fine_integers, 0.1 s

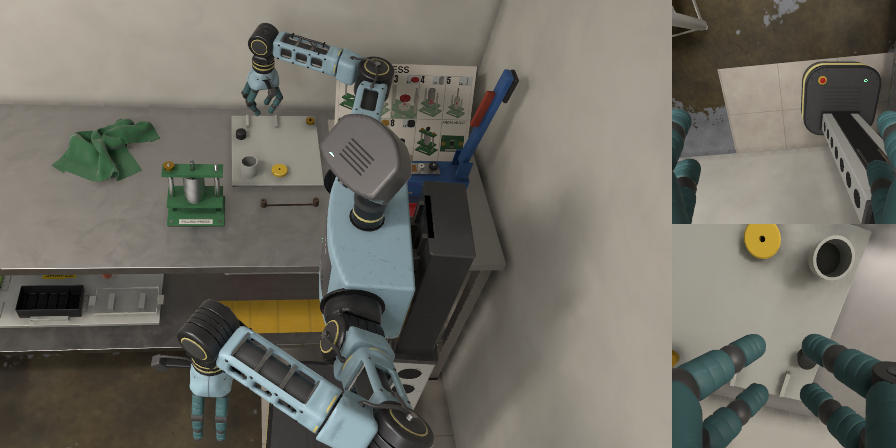R 299 -617 194, 0 1 -100, 92 39 0, 22, tips 19 -19 131, 19 19 131, -19 19 131, -19 -19 131. L 303 341 391, 0 0 -100, -1 -100 0, 112, tips 19 66 131, 19 -66 131, -19 -66 131, -19 66 131. Base. Camera 203 808 1450, -7 -63 -78, -99 -1 10
29892,-61654,19402,-17378,-26143,-116,2163,1877,-1888,13108,1857,1895,13089,-1857,1872,13069,-1857,-1868,13076,30271,34119,39071,31385,-89,-25,11170,1858,6605,13107,1857,-6604,13107,-1857,-6604,13106,-1857,6608,13105,0,0,0

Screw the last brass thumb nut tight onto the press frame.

24711,-66916,14448,-17157,-26306,13,2176,1875,-1961,13107,1857,1934,13099,-1857,1910,13079,-1857,-1906,13087,30289,34115,39079,31381,-92,-14,11170,1858,6605,13107,1857,-6604,13107,-1857,-6604,13106,-1857,6608,13105,3,7,-1
